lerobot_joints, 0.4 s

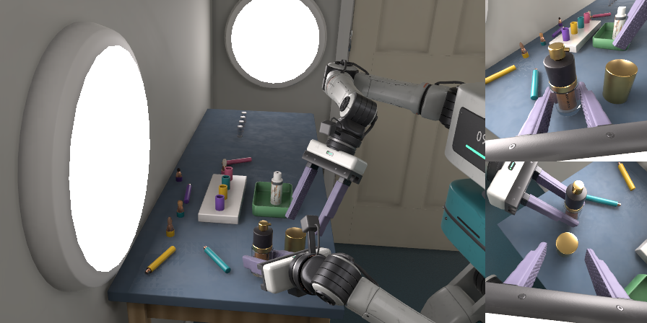R joints 96 42 -90 125 -109 73 56, 461 -72 82, 44 26 -86, 51 -86 0, 70. L joints 40 26 -41 92 -99 51 -38, 563 -26 26, 32 -85 -42, -93 -36 0, 43. Torso joints 228. Base. Camera 703 761 590, -12 -91 -40, -99 12 2
{"right_j1.pos": 96.1, "right_j2.pos": 42.2, "right_j3.pos": -89.9, "right_j4.pos": 125.3, "right_j5.pos": -109.0, "right_j6.pos": 72.7, "right_j7.pos": 56.1, "right_grip.pos": 55, "left_j1.pos": 40.0, "left_j2.pos": 26.0, "left_j3.pos": -41.2, "left_j4.pos": 91.8, "left_j5.pos": -99.3, "left_j6.pos": 50.7, "left_j7.pos": -38.3, "left_grip.pos": 34, "t1.pos": 227.6, "forward.pos": 0.0, "left.pos": 0.0, "turn_left.pos": 0.0}

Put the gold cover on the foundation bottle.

{"right_j1.pos": 91.2, "right_j2.pos": 39.2, "right_j3.pos": -92.6, "right_j4.pos": 120.6, "right_j5.pos": -115.2, "right_j6.pos": 69.2, "right_j7.pos": 55.6, "right_grip.pos": 50, "left_j1.pos": 40.0, "left_j2.pos": 26.1, "left_j3.pos": -41.2, "left_j4.pos": 91.9, "left_j5.pos": -99.3, "left_j6.pos": 50.6, "left_j7.pos": -38.3, "left_grip.pos": 26, "t1.pos": 227.7, "forward.pos": -0.1, "left.pos": -0.1, "turn_left.pos": 0.0}
